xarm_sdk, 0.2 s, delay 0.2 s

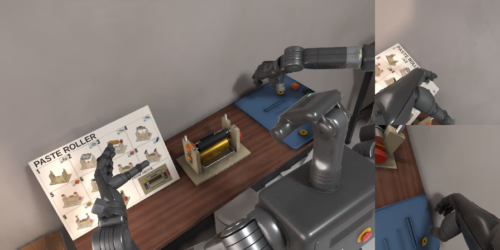R 558 -285 151, 22 -34 -91, 84 55 0, 38, tips 15 20 124, 21 73 126, 3 74 126, -12 74 122, -28 76 109. L 354 366 361, 47 -88 6, -88 -47 -3, 96, tips 15 12 123, 21 -106 124, 4 -106 125, -13 -107 122, -28 -104 102. Base. Camera -253 456 1002, 66 -30 -69, -51 -85 -11
right.set_servo_cartesian([558.4, -285.3, 151.4, 179.9, 24.1, 123.2])
right.set_gripper_position(341)
right.move_thumb(14.9, 20.0, 124.1)
right.move_index(20.9, 73.3, 125.7)
right.move_middle(3.5, 73.7, 125.5)
right.move_ring(-12.3, 73.9, 121.8)
right.move_little(-27.6, 76.0, 109.4)
left.set_servo_cartesian([354.4, 365.7, 360.9, -23.4, -86.0, 141.4])
left.set_gripper_position(850)
left.move_thumb(15.0, 12.0, 123.1)
left.move_index(21.1, -105.6, 124.2)
left.move_middle(4.0, -106.2, 125.3)
left.move_ring(-12.6, -106.9, 121.5)
left.move_little(-28.2, -104.4, 102.2)
base.move(0.0, 0.0, 0.0)

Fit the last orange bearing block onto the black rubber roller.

right.set_servo_cartesian([577.8, -383.6, 112.3, 179.8, 24.3, 109.5])
right.set_gripper_position(338)
right.move_thumb(15.1, 19.5, 124.1)
right.move_index(20.8, 73.4, 125.7)
right.move_middle(3.5, 73.8, 125.5)
right.move_ring(-12.3, 73.9, 121.7)
right.move_little(-27.8, 76.1, 109.4)
left.set_servo_cartesian([354.6, 365.3, 360.8, -23.9, -85.9, 141.9])
base.move(-0.2, 0.0, 0.0)
